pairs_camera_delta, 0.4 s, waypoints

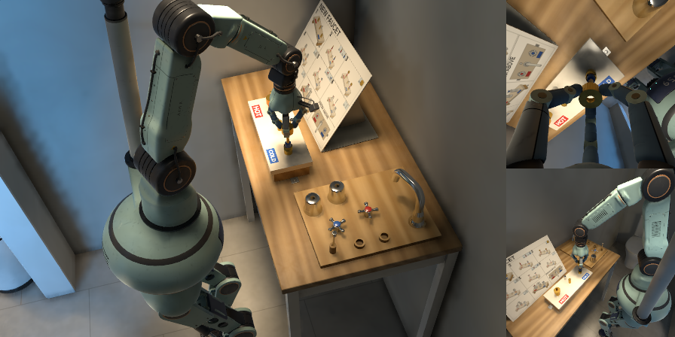R 98 -118 1638, 9 66 75, -89 39 -24, 28, tips 0 -22 145, 19 11 146, -19 11 146. Base. Camera 1323, -9 -66 -75

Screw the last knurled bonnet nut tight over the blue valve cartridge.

position x=-2 y=+1 z=+2 rotation rx=+0.2 ry=-0.3 rz=-0.1 grip=-14 thumb thumb_x=+0 thumb_y=+19 thumb_z=-9 index index_x=-25 index_y=-15 index_z=-16 middle middle_x=+24 middle_y=-14 middle_z=-15 | base forward=-1 left=+0 turn_left=+0.0
